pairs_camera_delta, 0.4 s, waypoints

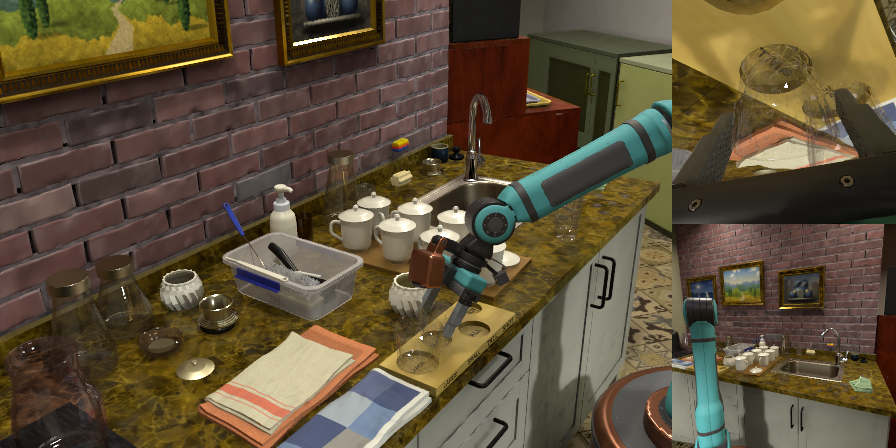R 198 191 1330, -45 88 15, 39 34 -86, 83. Base. Camera 1549, -5 -92 -38

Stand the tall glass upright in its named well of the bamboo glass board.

position x=+30 y=-61 z=-1 rotation rx=-0.2 ry=+2.5 rz=+0.7 | base forward=+0 left=+0 turn_left=+0.0
